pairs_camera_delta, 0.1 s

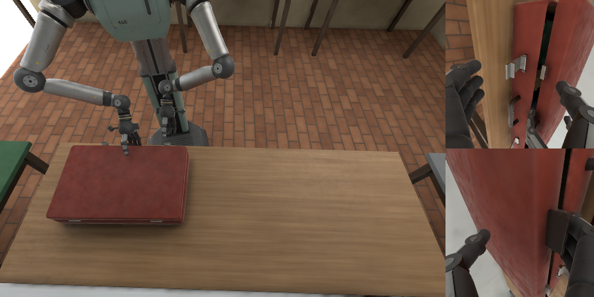R -456 8 1115, 10 97 20, 2 -21 98, 84, tips 0 -51 145, 23 49 147, 0 51 146, -23 52 146. L -294 -82 1191, -3 97 24, -2 24 -97, 102, tips 0 61 145, 23 -59 147, 0 -59 147, -23 -60 147. Base. Camera 1100, 1 -51 -86

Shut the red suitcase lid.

R: position x=-1 y=-1 z=+3 rotation rx=+3.4 ry=+0.3 rz=-0.1 grip=+4 thumb thumb_x=+0 thumb_y=-3 thumb_z=+0 index index_x=+0 index_y=+4 index_z=+0 middle middle_x=+0 middle_y=+2 middle_z=+1 ring ring_x=+0 ring_y=+1 ring_z=+1 | L: position x=+0 y=+0 z=+0 grip=+1 thumb thumb_x=+0 thumb_y=+0 thumb_z=+0 index index_x=+0 index_y=+0 index_z=+0 middle middle_x=+0 middle_y=+0 middle_z=+0 ring ring_x=+0 ring_y=+0 ring_z=+0 | base forward=+0 left=+0 turn_left=+0.0
